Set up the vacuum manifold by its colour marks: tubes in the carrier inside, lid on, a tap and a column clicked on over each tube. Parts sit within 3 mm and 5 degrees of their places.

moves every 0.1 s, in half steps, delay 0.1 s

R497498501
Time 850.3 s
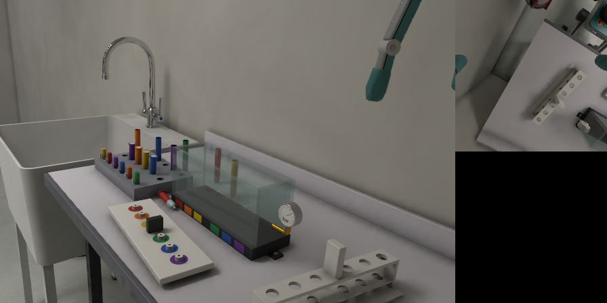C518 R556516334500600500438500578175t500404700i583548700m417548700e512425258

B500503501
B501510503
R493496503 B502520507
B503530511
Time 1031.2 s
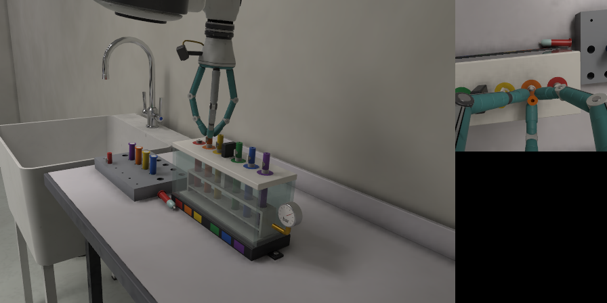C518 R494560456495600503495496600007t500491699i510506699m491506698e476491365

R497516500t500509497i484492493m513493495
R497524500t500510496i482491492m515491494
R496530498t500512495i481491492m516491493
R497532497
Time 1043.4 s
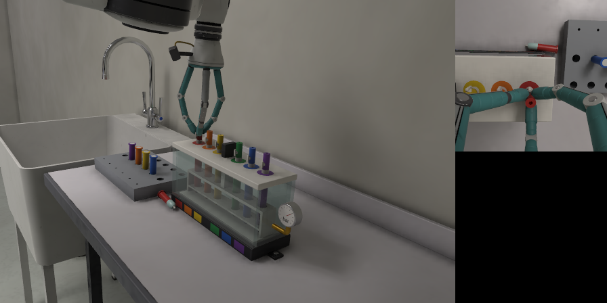C518 R487562465494600501484498599006t500490699i508503699m491506698e476494374

R496494498
R496490498
R496490498
R496490498
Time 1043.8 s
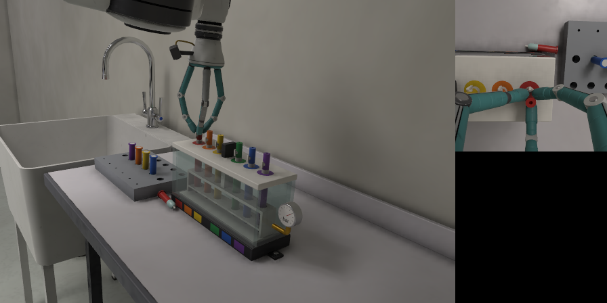C518 R487561465493600500483499599007t500490698i508504699m490506698e476494374

hold
R494492500
hold
hold
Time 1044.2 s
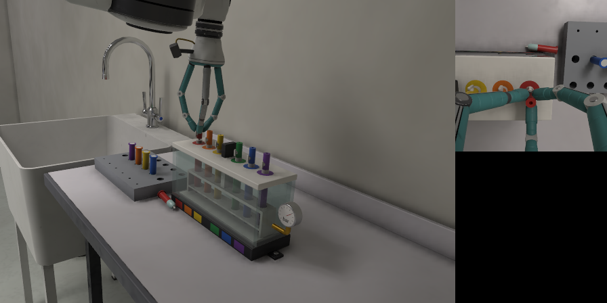C518 R487560465493600500484499599007t500490698i507504699m490506698e476493374

hold
R496504498504502499500t500516494i479487490m521488491
R497510497509504498500t500518494i478486489m522487490
R496520496i477486489m523487490
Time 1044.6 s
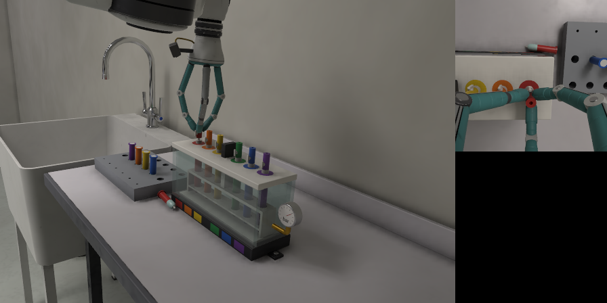C518 R487560465494600501484498599007t500490698i507504699m490506698e476493374

R496524498
R497530500t500518493
R497538500m522486490
R497542500e499506499
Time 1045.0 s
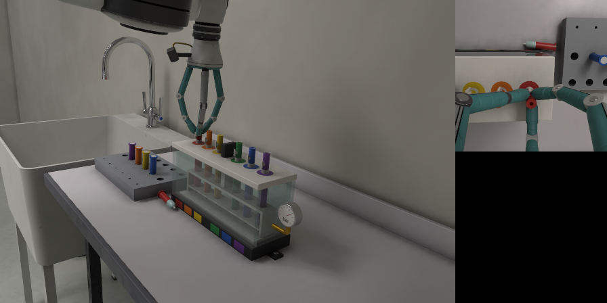C518 R487562465495600505485495599006t500491698i508503698m491507698e476494371

hold
R497524500
R497506500
R497498500
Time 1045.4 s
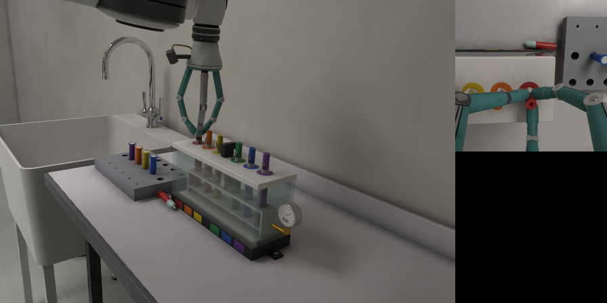C518 R487563464496600505485494599006t500491697i508502698m492507697e476493371

R497492500
R497490500
hold
hold
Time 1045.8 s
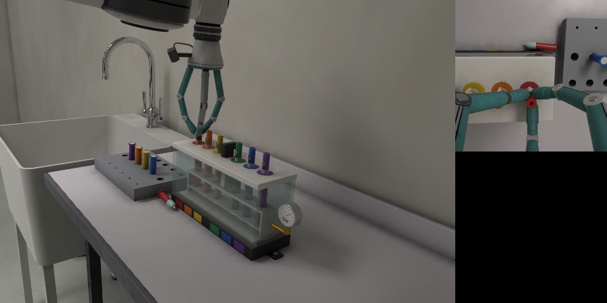C518 R487562464494600504485495599006t500491698i508503699m491507698e476493371

R494490500
hold
hold
hold
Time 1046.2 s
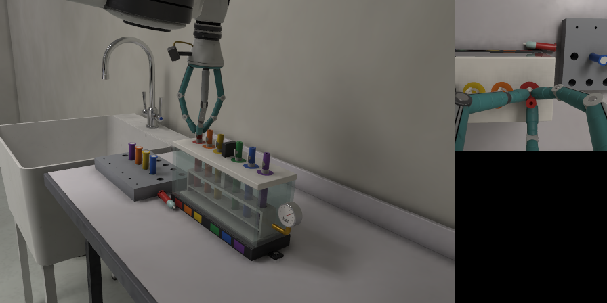C518 R487561465494600504485495599006t500491698i508502699m491507698e476493371

hold
R497500500t500509497i488494495m511493496
R497502500t500501500i500500501m500500501
Rt500499500i501500500m499500500
Rt500499500i501500500m499501500
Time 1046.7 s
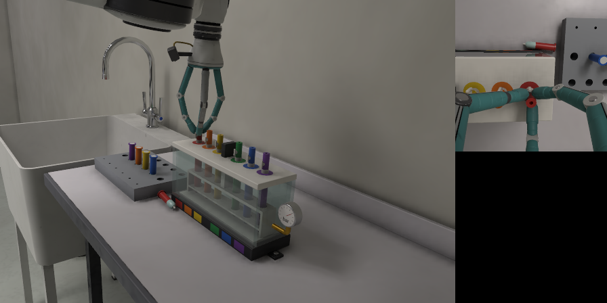C518 R487562465494600504485495599009t500490699i509503700m490508699e476493371

R496496498t500498499i501501499m499501499
R494490500t500498499i502501499m498501499
R493472504t500492500i509506499m493503500
R485454510t500496501i505504500m496501501
R464452532499504499500t500495501i505504500m495502501
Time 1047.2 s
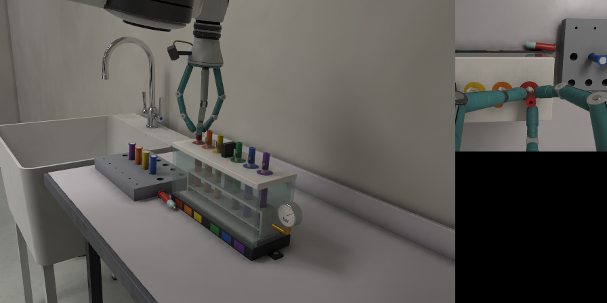C518 R486560465494600504485495599017t500485698i513505699m487509698e476492371

R442462555499506499500t500497501i502502501m498500501
R419480578497508497500
R408496590497510497500
R401510593497510497500e494514596
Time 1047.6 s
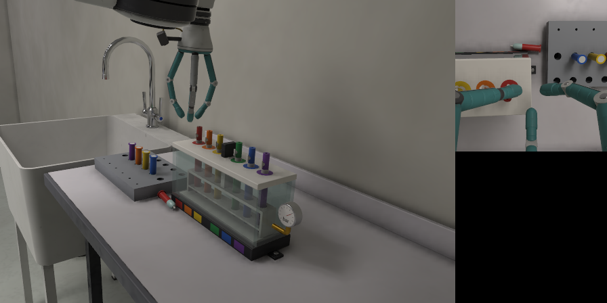C518 R479554472495600504488496599028t500480699i518510699m482511699e477492379

R401518593497510497500
R403526592497510497500
R404532591497510497500
R404540591499510499500
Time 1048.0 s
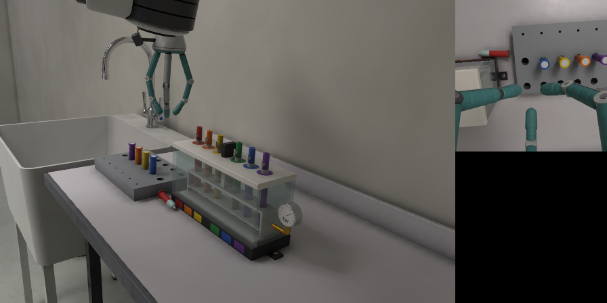C518 R463557488497600502494498600028t500479699i518510700m482511699e475495396

R406546590500508497500
R409554587500508497500
R412560581500508497500
R421570573500508497500
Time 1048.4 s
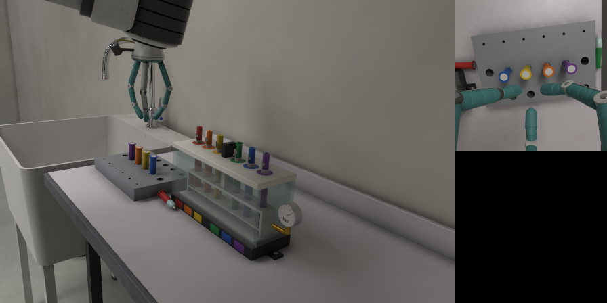C518 R448565503499600501499499600028t500479699i518510700m482511699e469501413

R431578564500508497500e457536566
R451572544
R469562525
R485538510
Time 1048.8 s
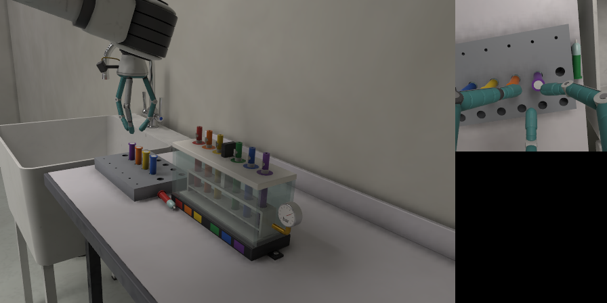C518 R438575513500600500503500600028t500479699i518510700m482511699e462507426

hold
hold
hold
hold
